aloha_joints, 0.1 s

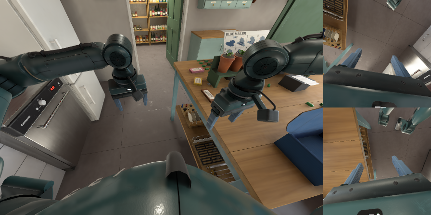R joints 126 47 -117 126 110 -77 46, 350 -169 172, 0 0 -100, -42 91 0, 83. L joints 93 43 -82 119 89 -100 101, 403 153 170, 13 6 -99, -42 91 0, 85. Torso joints 422. Base. Head 6 46. Camera 109 9 471, 69 7 -72, 10 -99 0
[1.624, 0.744, -1.429, 2.081, 1.549, -1.738, 1.759, 0.78, 2.194, 0.812, -2.040, 2.199, 1.917, -1.341, 0.809, 0.76, 0.422, 0.000, 0.000, 0.000, 0.105, 0.801]

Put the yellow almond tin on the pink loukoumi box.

[1.624, 0.744, -1.429, 2.081, 1.548, -1.738, 1.760, 0.78, 2.194, 0.813, -2.040, 2.199, 1.917, -1.342, 0.808, 0.76, 0.422, 0.048, 0.033, -0.097, 0.105, 0.801]
